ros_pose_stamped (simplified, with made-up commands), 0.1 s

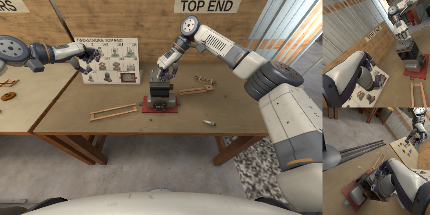R 586 -26 215, 0 0 -100, -40 92 0, 2, tips 18 34 106, 19 58 108, 7 44 69, -10 40 61, -21 39 55. L 581 280 292, 35 -36 -87, -61 62 -50, 20, tips 17 -22 106, 17 -71 108, 6 -43 74, -10 -40 66, -21 -39 59. Base. Head 0 50. Camera 127 1 564, 64 0 -77, 0 -100 0
right_pose: {position: {x: 0.5857, y: -0.0259, z: 0.2155}, orientation: {x: -0.202, y: 0.979, z: 0.001, w: 0.000}}
right_gripper: {position: 0.0018}
right_thumb: {thumb_x: 0.0182, thumb_y: 0.0341, thumb_z: 0.1058}
right_index: {index_x: 0.0193, index_y: 0.0579, index_z: 0.1079}
right_middle: {middle_x: 0.0067, middle_y: 0.0438, middle_z: 0.0690}
right_ring: {ring_x: -0.0098, ring_y: 0.0403, ring_z: 0.0611}
right_little: {little_x: -0.0206, little_y: 0.0389, little_z: 0.0551}
left_pose: {position: {x: 0.5810, y: 0.2798, z: 0.2920}, orientation: {x: -0.367, y: 0.893, z: -0.240, w: 0.098}}
left_gripper: {position: 0.0198}
left_thumb: {thumb_x: 0.0167, thumb_y: -0.0224, thumb_z: 0.1063}
left_index: {index_x: 0.0167, index_y: -0.0713, index_z: 0.1077}
left_middle: {middle_x: 0.0063, middle_y: -0.0431, middle_z: 0.0738}
left_ring: {ring_x: -0.0099, ring_y: -0.0398, ring_z: 0.0662}
left_little: {little_x: -0.0210, little_y: -0.0394, little_z: 0.0593}
base: {forward: 0.0000, left: 0.0000, turn_left: 0.000}
head: {pan: -0.001, tilt: 0.879}

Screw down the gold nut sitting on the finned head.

right_pose: {position: {x: 0.5854, y: -0.0268, z: 0.2153}, orientation: {x: -0.202, y: 0.979, z: 0.001, w: 0.000}}
right_gripper: {position: 0.0000}
right_thumb: {thumb_x: 0.0185, thumb_y: 0.0399, thumb_z: 0.1031}
right_index: {index_x: 0.0203, index_y: 0.0500, index_z: 0.1036}
right_middle: {middle_x: 0.0067, middle_y: 0.0439, middle_z: 0.0660}
right_ring: {ring_x: -0.0098, ring_y: 0.0404, ring_z: 0.0588}
right_little: {little_x: -0.0206, little_y: 0.0389, little_z: 0.0531}
left_pose: {position: {x: 0.5809, y: 0.2793, z: 0.2923}, orientation: {x: -0.367, y: 0.893, z: -0.240, w: 0.098}}
left_gripper: {position: 0.0203}
left_thumb: {thumb_x: 0.0172, thumb_y: -0.0217, thumb_z: 0.1066}
left_index: {index_x: 0.0161, index_y: -0.0721, index_z: 0.1075}
left_middle: {middle_x: 0.0063, middle_y: -0.0432, middle_z: 0.0739}
left_little: {little_x: -0.0208, little_y: -0.0394, little_z: 0.0588}
head: {pan: -0.002, tilt: 0.879}
